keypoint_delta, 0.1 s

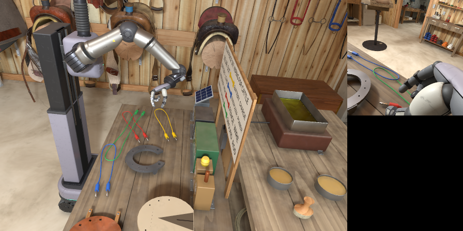R -31 588 988, 0 80 -60, -98 -12 -16, 15, tips 13 19 104, 13 57 105, 6 36 62, -8 34 55. Base. Camera 759, 4 54 84, 100 -7 0

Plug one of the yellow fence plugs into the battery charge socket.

R517538508524510525534517521t500501500i500501500m499500500r500500500
